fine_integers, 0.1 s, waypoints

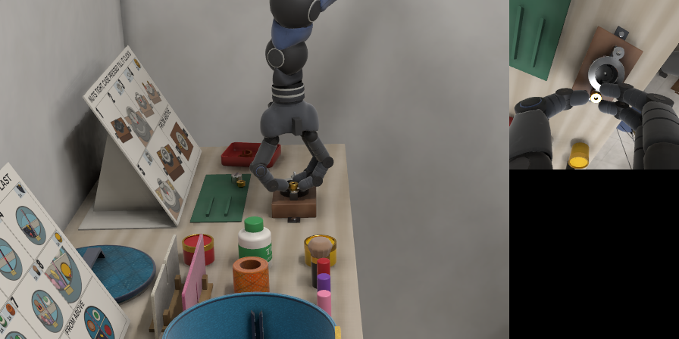R 721 -286 853, -1 0 -100, -88 -47 1, 15, tips 0 -19 159, 15 18 160, -15 18 160. Base. Camera 495 1182 1459, 19 -92 -36, -98 -18 -5
72113,-28636,85336,26916,-16079,-69,1466,0,-1936,15852,1517,1760,15955,-1517,1800,15988,0,0,0

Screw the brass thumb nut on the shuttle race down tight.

71932,-28540,85340,31126,-4227,-89,1478,0,-1979,15778,1517,1770,15947,-1517,1811,15980,-3,-4,-1
